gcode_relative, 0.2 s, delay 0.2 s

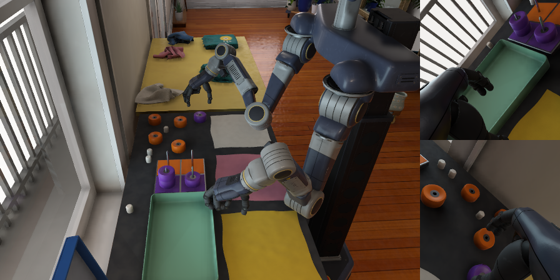R 460 -273 134, 0 0 -100, 99 10 0, 75, tips 15 2 124, 24 91 126, 6 91 125, -10 41 66, -22 39 59. L 398 339 153, 0 0 -100, -94 35 0, 75, tips 14 -2 124, 24 -91 126, 6 -92 125, -10 -40 66, -21 -39 60. Base. Camera 484 958 848, -5 -80 -60, -100 6 0

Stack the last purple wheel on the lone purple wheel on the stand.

T1 G91 G1 X-2.2 Y-21.1 Z-19.6 A0.0 B0.1 C-1.8 S74.9
T2 G91 G1 X0.0 Y0.0 Z0.0 A0.0 B0.0 C0.0 S74.1
